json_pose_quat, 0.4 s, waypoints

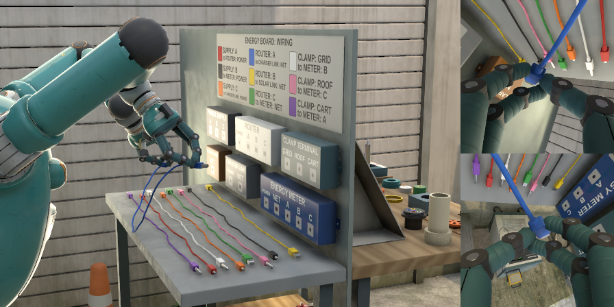R 444 -181 218, 50 -45 -74, 83 48 27, 0, tips 0 -10 144, 12 14 147, -12 -4 141. L 485 240 133, 55 39 -74, -80 49 -34, 0, tips 0 11 144, 12 -14 147, -12 4 142. Base. Camera 27 -1535 510, 34 92 -19, 94 -35 -1
{"right": {"position": [0.444, -0.181, 0.218], "rotation": [0.355, 0.506, 0.784, -0.057], "gripper": 0.000, "thumb": [0.000, -0.010, 0.144], "index": [0.012, 0.014, 0.147], "middle": [-0.012, -0.004, 0.141]}, "left": {"position": [0.485, 0.240, 0.133], "rotation": [0.358, -0.504, 0.786, 0.016], "gripper": 0.000, "thumb": [0.000, 0.011, 0.144], "index": [0.012, -0.014, 0.147], "middle": [-0.012, 0.004, 0.142]}, "base": [0.000, 0.000, 0.000]}

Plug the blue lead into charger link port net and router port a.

{"right": {"position": [0.472, -0.127, 0.254], "rotation": [0.363, 0.388, 0.847, -0.008], "thumb": [0.000, 0.002, 0.138], "index": [0.012, -0.004, 0.139], "middle": [-0.012, -0.006, 0.140]}, "left": {"position": [0.532, 0.187, 0.132], "rotation": [0.360, -0.389, 0.846, -0.054], "thumb": [0.000, -0.004, 0.137], "index": [0.012, 0.008, 0.137], "middle": [-0.012, 0.008, 0.140]}}
